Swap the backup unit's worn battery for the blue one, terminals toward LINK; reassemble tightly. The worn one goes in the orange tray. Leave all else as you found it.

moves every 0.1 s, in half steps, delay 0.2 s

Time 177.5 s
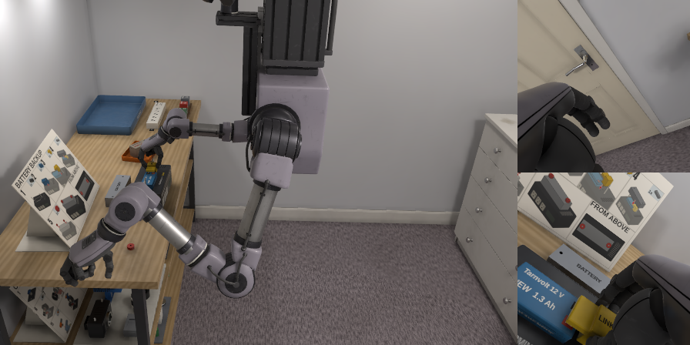C530 R402747674500600500400500499028t515525624i522568626m505568625r488543556l472540551e507700667 L411709469500600500596500529060t515491624i524416625m505416625r489460566l473463559e497712479

R504528498t504535486i499482494m500484494
Rt504537485i498480493m500483493
R504508498t505540483i498479493m500482493
R504498498
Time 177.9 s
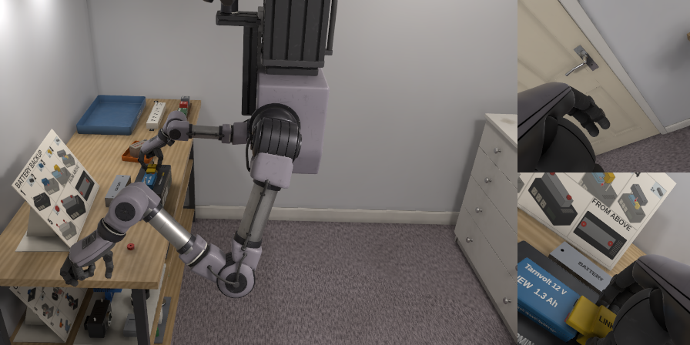C530 R402749674500600500400500499028t514524624i522567625m505567624r488543556l472540551e507701666 L411709469500600500596500529060t515491624i524416625m505416625r489460566l473463559e497711479

R502496499m500482492
Ri498478492
Rt505537485i498479493m500482492
Rt504534487i498481494m500484493
Rt503525492i499486496m500488495
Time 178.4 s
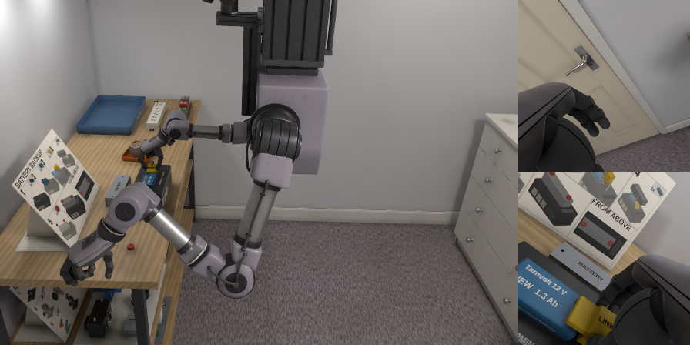C530 R402749674500600500400500499028t514525624i522567626m505568625r488543556l472540551e507701666 L411709469500600500596500529060t515491624i524416625m505416625r489460566l473463559e496712479

Rt501509498i500495499m500496499
Rt500499500i500501500m500500501
Rm500501500
hold
Rt500500499i500501500m500501499
Rt500498500i500502500m500502500
Rt500494500i501506500m500506500r500499503l500499502
Rt501492501i501508500m500509500r500499505l501498505
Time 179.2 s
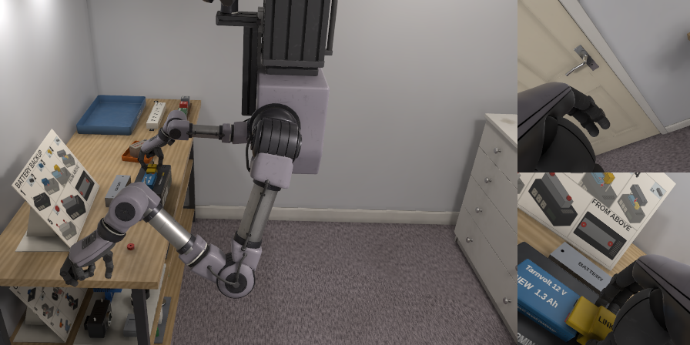C530 R402748674500600500400500499033t514522624i523570626m505570625r488543556l472540551e507701666 L411709469500600500596500529060t515491624i524416625m505416625r489460566l473463559e497712479

Rm500507500r500499505l501498506
Rt501498500m500503500r500499506l500499505
Rr500499505l500500503
R500498500r500499504l500500502
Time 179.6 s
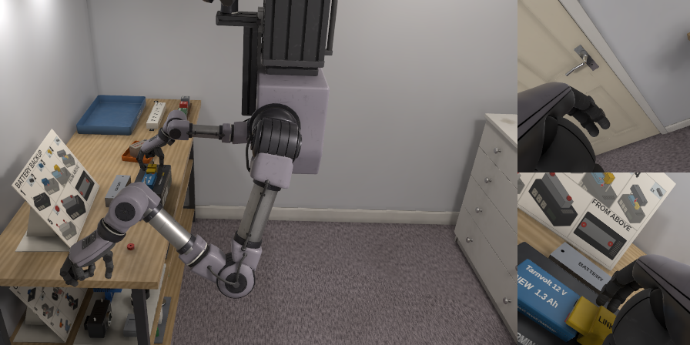C530 R402748674500600500400500499049t515515625i523578626m505579625r488541561l473538556e507701667 L411709469500600500596500529060t515491624i524416625m505416625r489460566l473463559e497712479

R500486500
R500470500t500498500i500501500m500501500l500500501
R500460500t500495501i500505500m500504500
R497456499t500492500i501508500m500508500
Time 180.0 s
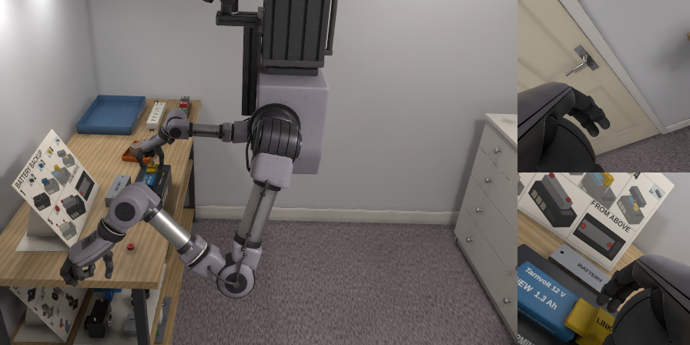C530 R402746674500600500400500499049t515515624i523578626m505579625r489540566l473538559e507700667 L411709469500600500596500529060t515491624i524416625m505416625r489460566l473463559e497712479

R486446498t500490500i501510500m500510500
R466442494
R432474487
R407518481
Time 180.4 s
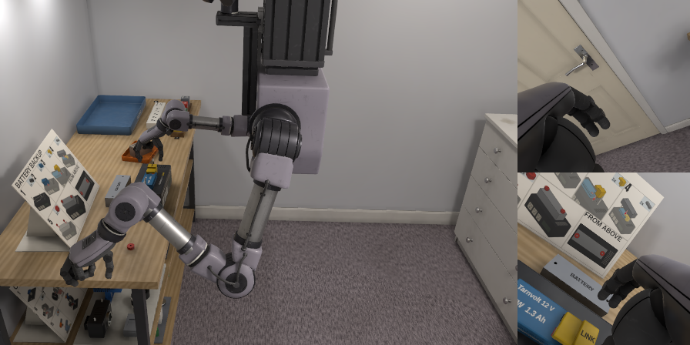C530 R400736674500600500400500499067t515506624i524588626m505588626r489540566l473538559e506697671 L411709469500600500596500529060t515491624i524416625m505416625r489460566l473463559e497712479

R393542473
R396548475502502499500
R408560477
R430570482
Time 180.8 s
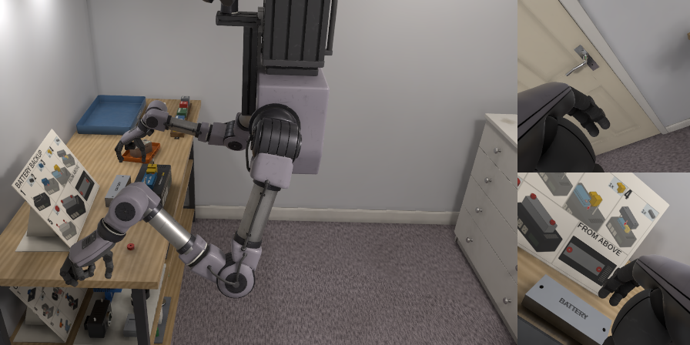C530 R384738671500600499400500499072t515504624i524590626m505590625r489540566l473538559e487702658 L411709469500600500596500529060t515491624i524416625m505416625r489460566l473463559e496712480

R457570489
R480562496
R496540500
hold
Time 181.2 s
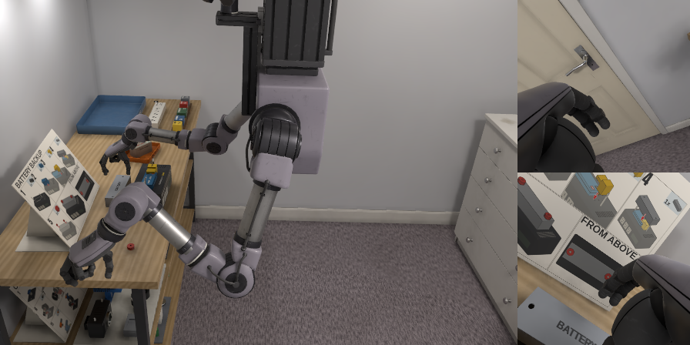C530 R368752667501600500400501500072t515503624i524590626m505590625r489540566l473538559e469699644 L411709469500600500596500529060t515491624i524416625m505416625r489460566l473463559e497712480

R500502500
hold
hold
hold
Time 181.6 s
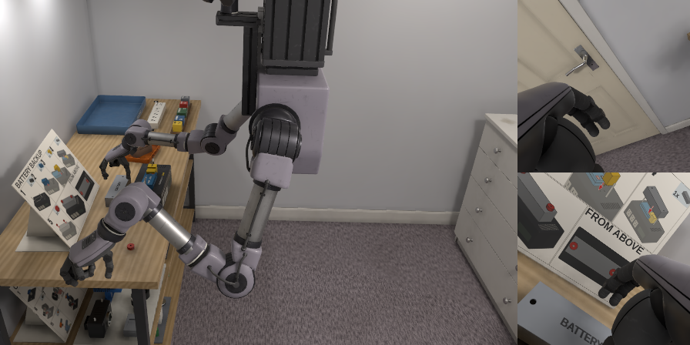C530 R368756667501600500400501500072t515503624i524590626m505590625r489540566l473538559e468699643 L411709469500600500596500529060t515491624i524416625m505416625r489460566l473463559e497712479

R500522500
R500544500498500501500
R501552497
R500546500
R500542500
